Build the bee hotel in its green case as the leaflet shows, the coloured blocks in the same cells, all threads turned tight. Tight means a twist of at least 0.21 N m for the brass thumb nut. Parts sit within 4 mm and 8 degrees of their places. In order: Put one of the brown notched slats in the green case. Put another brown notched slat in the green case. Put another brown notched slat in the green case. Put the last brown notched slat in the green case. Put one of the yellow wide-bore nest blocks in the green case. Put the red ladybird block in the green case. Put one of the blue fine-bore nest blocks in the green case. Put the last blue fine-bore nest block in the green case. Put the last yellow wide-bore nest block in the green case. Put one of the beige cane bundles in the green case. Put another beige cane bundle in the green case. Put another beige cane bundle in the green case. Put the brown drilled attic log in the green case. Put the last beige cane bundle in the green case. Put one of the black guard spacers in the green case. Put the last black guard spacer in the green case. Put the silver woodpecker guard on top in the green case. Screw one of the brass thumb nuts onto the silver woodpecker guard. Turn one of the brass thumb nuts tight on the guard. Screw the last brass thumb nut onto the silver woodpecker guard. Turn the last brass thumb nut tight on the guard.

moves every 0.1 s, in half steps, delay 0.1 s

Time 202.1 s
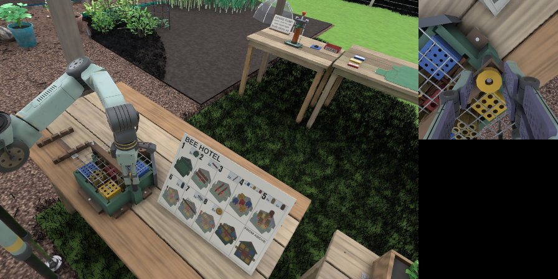C542 R447664376500600500533500406037e392613448

R500498500500384500500e498494499
R498500499500384500500e502504501
R498500499500386500500e498496499
R498500499500388500500e501502498
R501500498502384501500e498488496
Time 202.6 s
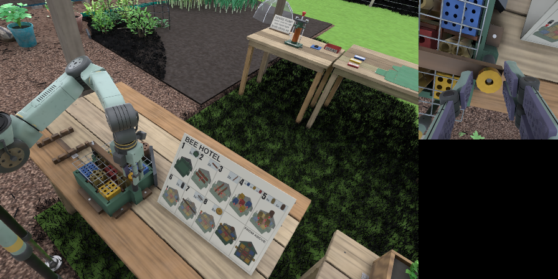C542 R446664376500600500598500479037e392613448

R501502498500404500500
R500500500500444500500
hold
hold
R500500500500500500500
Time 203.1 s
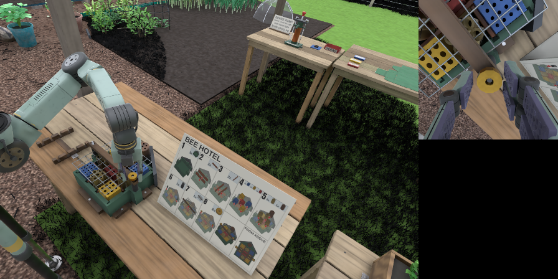C542 R446664376500600500597500524037e391609447

hold
hold
R500500500500500500484
hold
hold
hold
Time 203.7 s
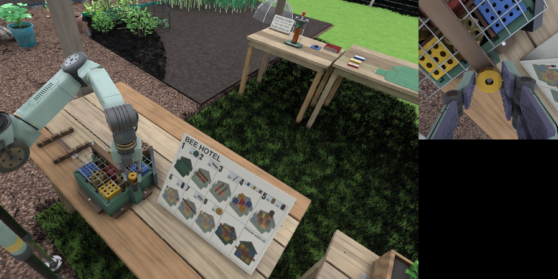C542 R447664376500600500597500524029e391609447

hold
hold
R498498499500518500500
R500498500500560500500e515532507
R500498500500596500500
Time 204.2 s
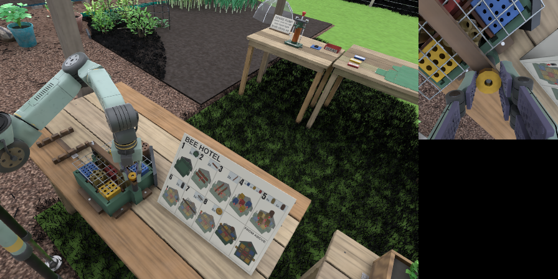C542 R446664376500600500599500516027e391610447

R500498500499612502500
R500498500499616502500
R500498500499614502500
R500498500500612500500e509518502
R500498500500614500500e504508501
